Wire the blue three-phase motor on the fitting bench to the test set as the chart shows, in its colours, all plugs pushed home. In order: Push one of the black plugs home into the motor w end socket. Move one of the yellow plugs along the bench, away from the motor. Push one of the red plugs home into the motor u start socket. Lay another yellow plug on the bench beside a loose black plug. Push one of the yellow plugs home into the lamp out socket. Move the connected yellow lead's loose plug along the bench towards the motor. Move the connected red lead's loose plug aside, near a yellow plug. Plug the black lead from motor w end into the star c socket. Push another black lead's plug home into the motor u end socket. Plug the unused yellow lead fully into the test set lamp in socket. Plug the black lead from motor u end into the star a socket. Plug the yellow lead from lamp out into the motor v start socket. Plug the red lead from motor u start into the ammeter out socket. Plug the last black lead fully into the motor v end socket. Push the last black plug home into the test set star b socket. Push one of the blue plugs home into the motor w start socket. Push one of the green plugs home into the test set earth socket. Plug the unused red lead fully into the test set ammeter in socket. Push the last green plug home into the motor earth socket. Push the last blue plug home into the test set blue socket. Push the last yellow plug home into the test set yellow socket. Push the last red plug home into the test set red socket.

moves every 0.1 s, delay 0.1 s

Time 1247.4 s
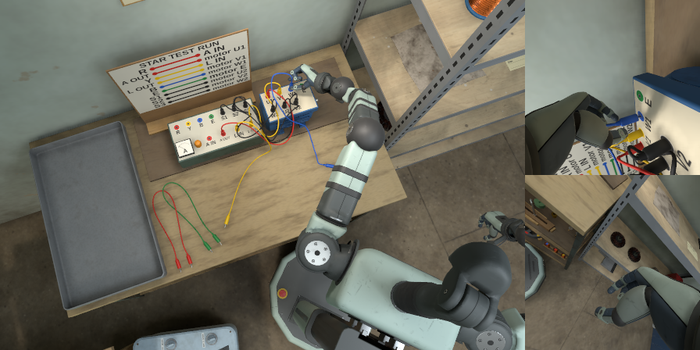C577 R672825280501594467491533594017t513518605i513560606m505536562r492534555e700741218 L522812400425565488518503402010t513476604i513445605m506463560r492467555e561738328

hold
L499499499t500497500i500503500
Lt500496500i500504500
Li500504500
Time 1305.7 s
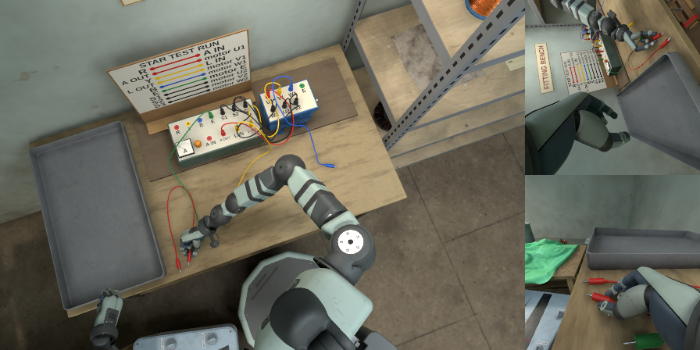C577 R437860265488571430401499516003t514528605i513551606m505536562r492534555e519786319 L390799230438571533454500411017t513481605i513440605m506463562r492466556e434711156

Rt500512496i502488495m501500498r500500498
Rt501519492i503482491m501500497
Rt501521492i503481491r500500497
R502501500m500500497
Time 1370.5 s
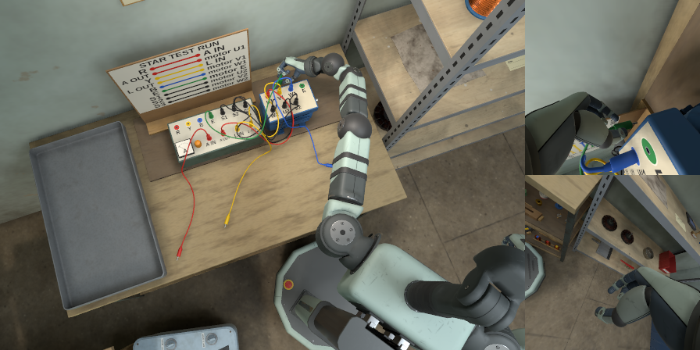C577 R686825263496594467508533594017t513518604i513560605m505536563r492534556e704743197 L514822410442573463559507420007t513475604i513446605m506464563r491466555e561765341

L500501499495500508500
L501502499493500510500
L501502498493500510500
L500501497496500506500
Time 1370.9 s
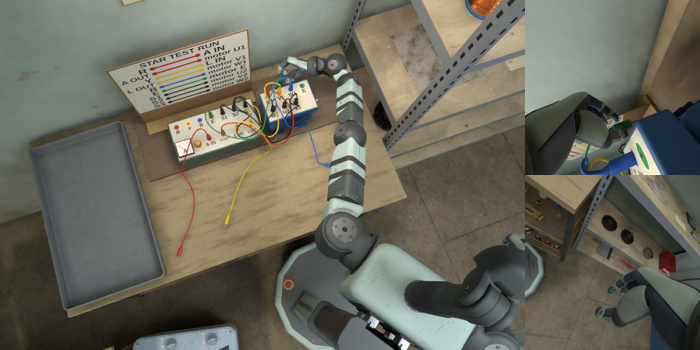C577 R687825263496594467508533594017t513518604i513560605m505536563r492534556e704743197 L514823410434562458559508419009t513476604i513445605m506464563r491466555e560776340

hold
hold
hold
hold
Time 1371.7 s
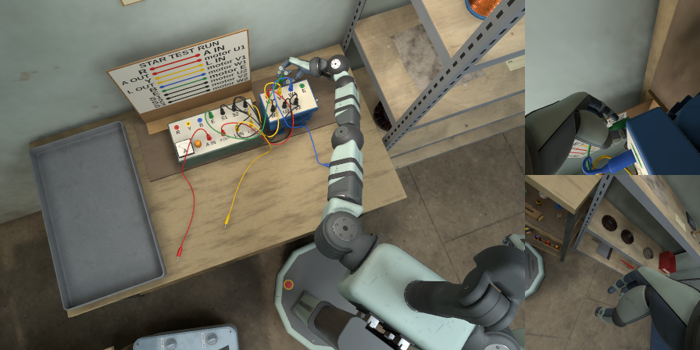C577 R686825263496594467508533594017t513518604i513560605m505536563r492534556e704743197 L514822409429554455558509419009t513476604i513445605m506464563r491466555e559779339

hold
hold
hold
hold
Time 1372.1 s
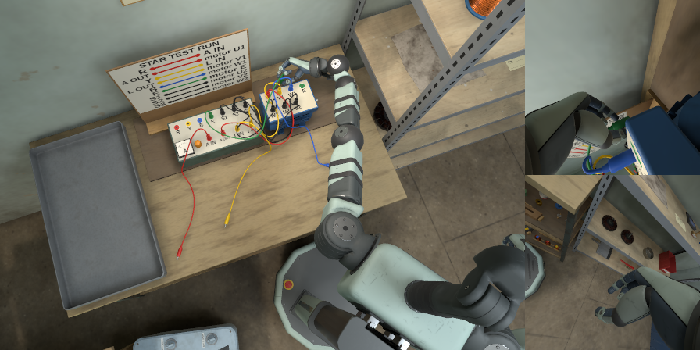C577 R686825263496594467508533594017t513518604i513560605m505536563r492534556e704743197 L514822409429554455558508419009t513476604i513445605m506464563r491466555e559779339

hold
hold
hold
hold
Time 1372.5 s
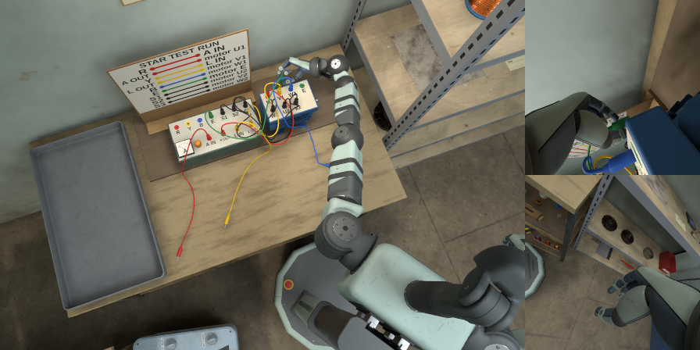C577 R686825263496594467508533594017t513518604i513560605m505536563r492534556e704743197 L514822409429554455558508419009t513476604i513445605m506464563r491466555e559779339

hold
hold
L502498498
L504497499
L506497500
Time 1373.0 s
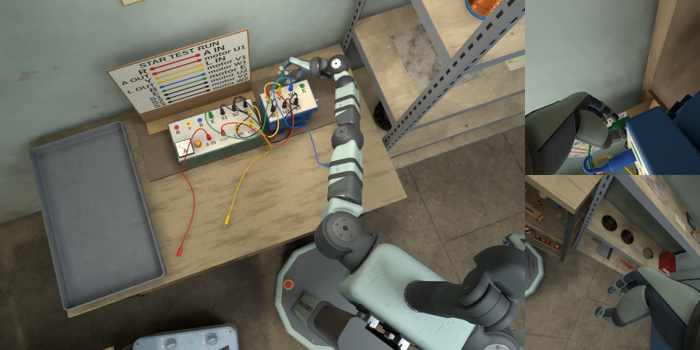C577 R686825263496594467508533594017t513518604i513560605m505536563r492534556e704743197 L515822409429554455558508419009t513476604i513445605m506464563r491466555e559779339

L505497500
hold
hold
hold
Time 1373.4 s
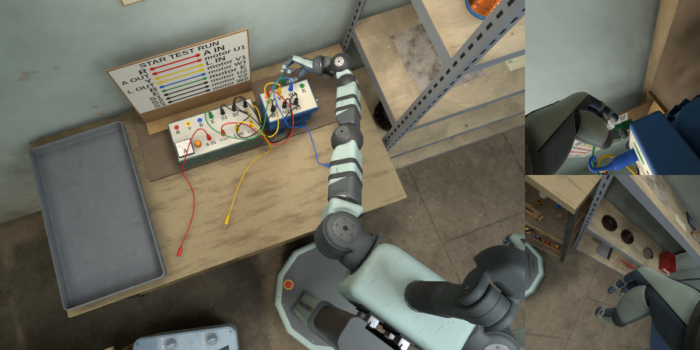C577 R687825263496594467508533594017t513518604i513560605m505536563r492534556e704743197 L517821410429554455558509419009t513476604i513445605m506464563r491466555e559779339

hold
hold
hold
hold
L498499496
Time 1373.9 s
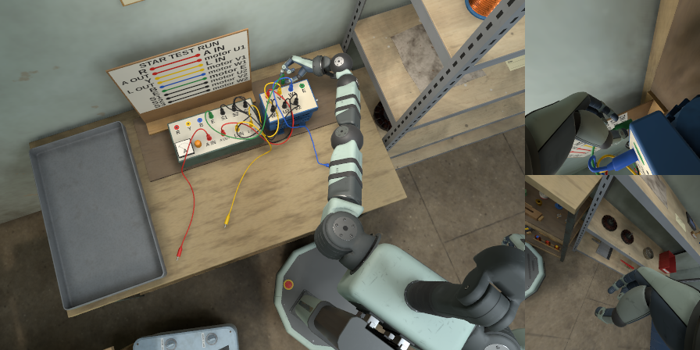C577 R686825263496594467508533594017t513518604i513560605m505536563r492534556e704743197 L517821410429554455558509419009t513476604i513445605m506464563r491466555e559779339

L497499495
L498499496e505497500
L498499497
L499499497
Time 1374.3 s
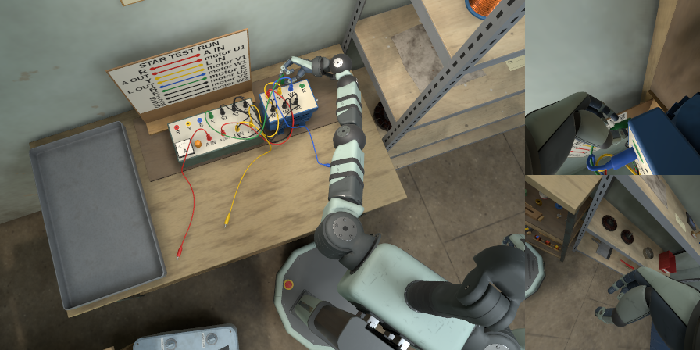C577 R686825263496594467508533594017t513518604i513560605m505536563r492534556e704743197 L516821409429554455558508419009t513476604i513445605m506464563r491466555e560778339

hold
hold
hold
hold
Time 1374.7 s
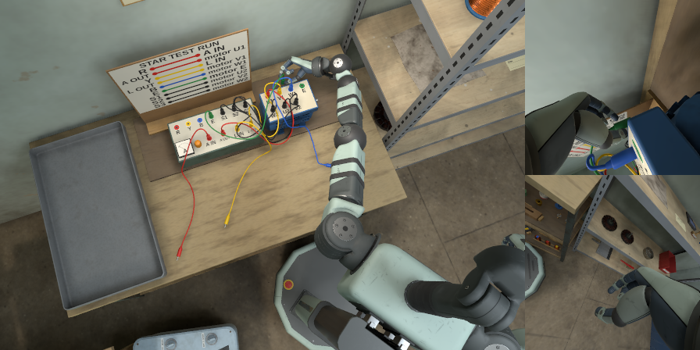C577 R686825263496594467508533594017t513518604i513560605m505536563r492534556e704743197 L516822409429554455558508419009t513476604i513445605m506464563r491466555e561778339

L499499497
L498499497t500499500
Lt500496500i500503500
hold
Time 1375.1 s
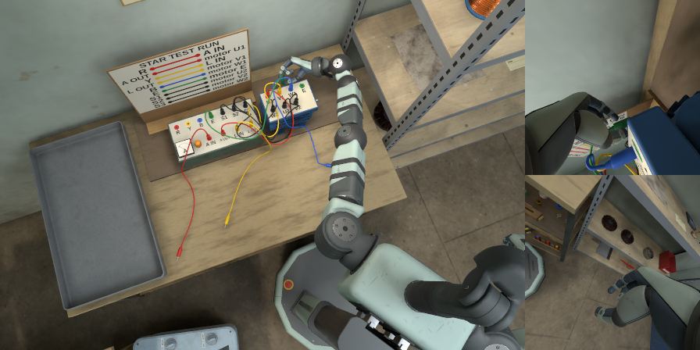C577 R686825263496594467508533594017t513518604i513560605m505536563r492534556e704743197 L516822409429554455558508419008t513475604i513445605m506464563r491466555e561778339

Lt500496500i500503500
Lt500496500i500503500
Li500503500
Lt500498499i500502499
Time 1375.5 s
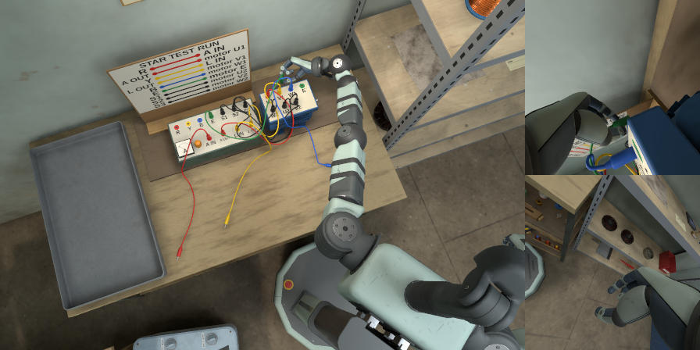C577 R686825263496594467508533594017t513518604i513560605m505536563r492534556e704743197 L516822409429554455558509419003t513471604i513448605m506464562r491466555e561778339

Lt501491497i502509497m500500498r500500499
Lt502484494i503516494m500500497r500500497
Lt502482493i503517493
Li502517493m500500497
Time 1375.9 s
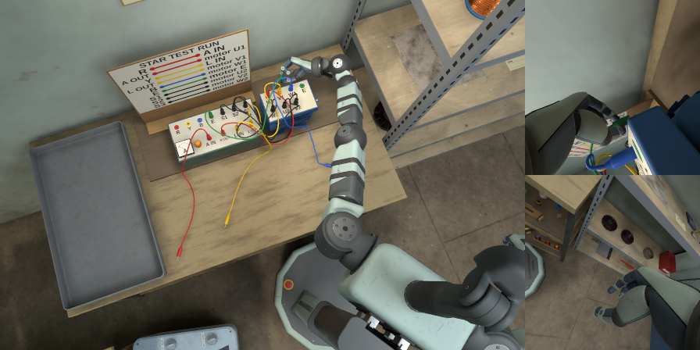C577 R686825263496594467508533594017t513518604i513560605m505536563r492534556e704743197 L516822409429554455558509419000t513470604i514450605m506464560r491466553e561778339

Lt502482493m500500497r500500498
Lr500500498
Lm500500497r500500498
Lr500499498
hold
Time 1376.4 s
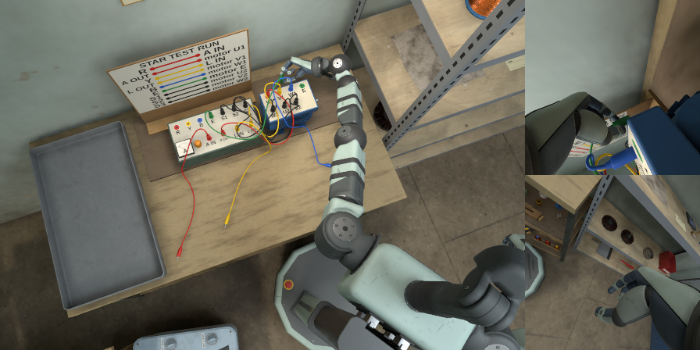C577 R686825263496594467508533594017t513518604i513560605m505536563r492534556e704743197 L516822409429554455558509419000t513470604i513450605m506464556r491466550e561778339

Lm500500498r500499498
hold
L500494498
L500487499m500499499r500499499
L503481500500502499500
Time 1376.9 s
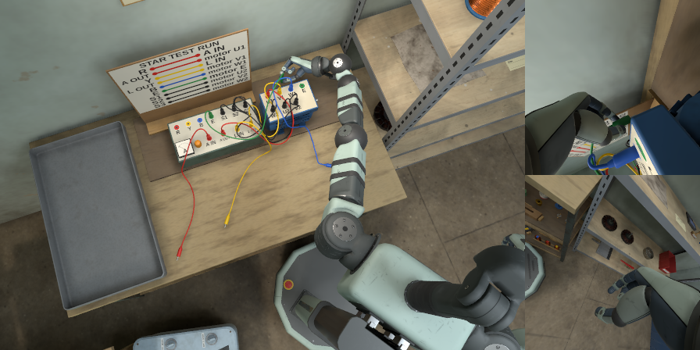C577 R686825263496594467508533594017t513518604i513560605m505536563r492534556e704743197 L516820409429555455558508419000t513470604i513450605m506463554r491465548e561777339

L506477499500504499500
L510476498499506498500
L514477497499507497500
L516480495499508497500
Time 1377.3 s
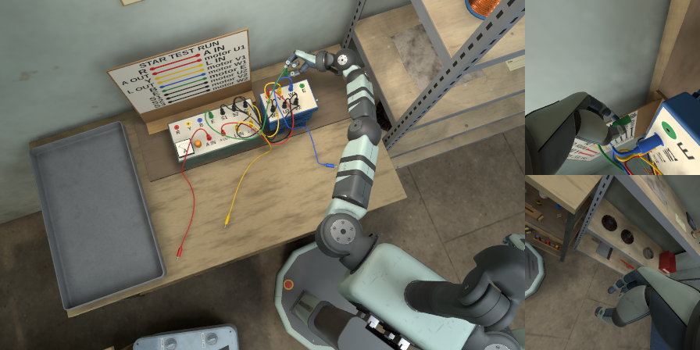C577 R687825263496594467508533594017t513518604i513560605m505536563r492534556e704743197 L519811410428556459553506415001t513470604i513450605m506463553r491464547e568767339

L518484492499508498500
L520490489499507498500
L520496487500507497500
L515503487500507497500
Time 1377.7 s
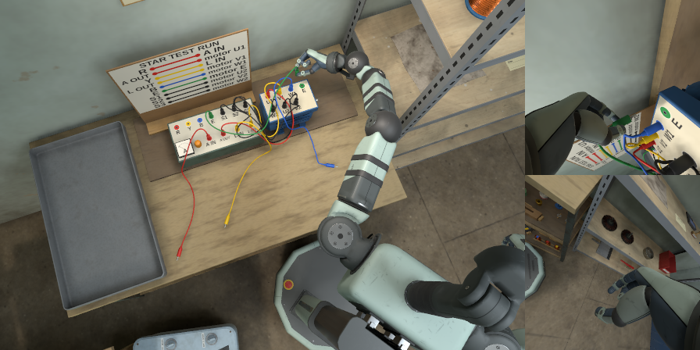C577 R687825263496594467508533594017t513518604i513560605m505536563r492534556e704743197 L528806407426558467542503409001t513470604i513450605m506463553r491464547e576750337

L510509489499506498500
L506512493499504498500
L502510496
L499505498
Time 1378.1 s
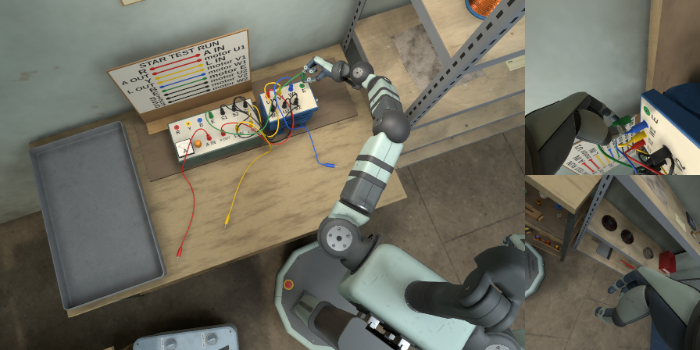C577 R687825263496594467508533594017t513518604i513560605m505536563r492534556e704743197 L532810403425561473535501406001t513470604i513450605m506463553r491464547e578742334

hold
hold
hold
hold
